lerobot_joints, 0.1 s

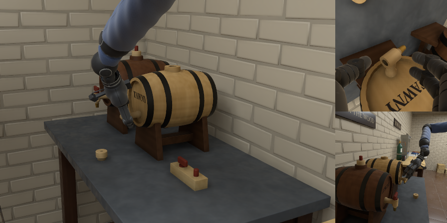R joints 90 10 -118 118 -23 -34 79, 557 294 163, 24 64 -73, -24 77 59, 73, tips 0 -48 177, 15 47 178, -15 47 178. Torso joints 743. Camera 512 -1017 521, 14 96 -26, 99 -14 1
{"j1.pos": 89.8, "j2.pos": 10.0, "j3.pos": -117.9, "j4.pos": 118.5, "j5.pos": -23.5, "j6.pos": -33.9, "j7.pos": 78.8, "grip.pos": 48, "thumb_x.pos": 0.0, "thumb_y.pos": -48.3, "thumb_z.pos": 176.8, "index_x.pos": 15.2, "index_y.pos": 47.5, "index_z.pos": 178.4, "middle_x.pos": -15.2, "middle_y.pos": 46.6, "middle_z.pos": 177.7, "t1.pos": 742.9}

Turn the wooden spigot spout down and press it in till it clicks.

{"j1.pos": 82.9, "j2.pos": 18.0, "j3.pos": -118.4, "j4.pos": 117.0, "j5.pos": -6.2, "j6.pos": -25.6, "j7.pos": 63.2, "grip.pos": 48, "thumb_x.pos": 0.0, "thumb_y.pos": -48.5, "thumb_z.pos": 176.8, "index_x.pos": 15.2, "index_y.pos": 47.2, "index_z.pos": 178.3, "middle_x.pos": -15.2, "middle_y.pos": 46.8, "middle_z.pos": 177.7, "t1.pos": 741.5}
